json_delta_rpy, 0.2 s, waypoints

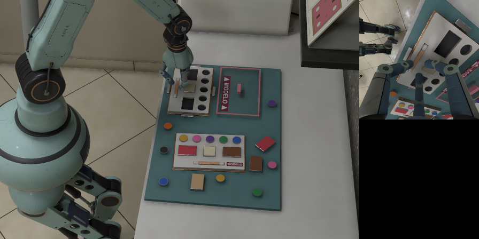R 362 141 56, 0 0 -100, 99 -16 0, 28, tips 0 -22 147, 19 11 147, -19 11 147. Base. Camera 343 -1212 1408, 1 66 -75, 100 -4 -3

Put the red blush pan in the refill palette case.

{"arm": {"position": {"x": 29.7, "y": -30.0, "z": 14.7}, "rotation": {"roll": 0.0, "pitch": 0.0, "yaw": -1.8}, "grip": 0.36, "thumb": {"thumb_x": 0.0, "thumb_y": -11.5, "thumb_z": 0.0}, "index": {"index_x": 10.0, "index_y": 5.8, "index_z": 0.0}, "middle": {"middle_x": -10.1, "middle_y": 5.9, "middle_z": 0.0}}}
